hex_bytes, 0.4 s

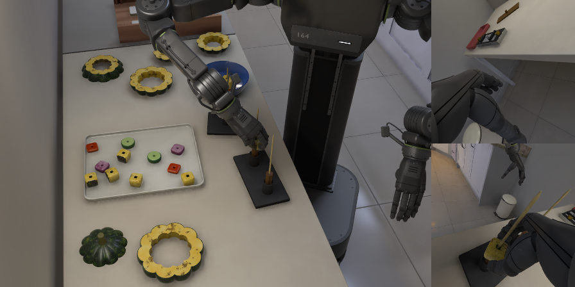R 105 946 992, 19 96 22, 75 0 -66, 39, tips 13 13 105, 20 65 106, 5 65 105, -9 35 48, -18 35 44. L 438 964 799, 0 100 0, 31 0 95, 81, tips 13 10 103, 18 -89 104, 3 -90 105, -11 -90 102, -24 -88 86. Base. Camera 1850, 0 70 72, 100 0 0

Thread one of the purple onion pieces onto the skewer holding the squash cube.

5745716F985280470666C80080080080080080080D8018018017F883780A7F5828800800800800800800000800800800800800800800800800800800800800800800800800800
